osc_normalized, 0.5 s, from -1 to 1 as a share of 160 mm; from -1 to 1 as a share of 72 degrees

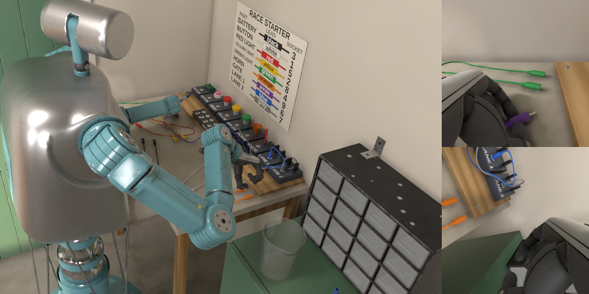R 501 -199 134, 7 -42 -91, 99 16 0, 12, tips 18 28 107, 17 66 108, 6 44 75. L 531 492 -3, 53 28 -80, 46 -89 -1, 7, tips 18 -31 106, 18 -62 108, 7 -44 74. Base. Camera -137 -1006 994, 44 69 -58, 87 -48 9

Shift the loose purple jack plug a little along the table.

[0.000, 0.000, 0.000, 0.000, 0.000, 0.000, 0.76, 0.000, 0.000, 0.000, 0.000, 0.000, 0.000, 0.000, 0.000, 0.000, 0.000, 0.000, 0.000, 0.000, 0.000, 0.000, 1.00, 0.004, -0.018, 0.000, 0.008, 0.029, 0.000, 0.000, 0.000, 0.000, 0.000, 0.000, 0.000]
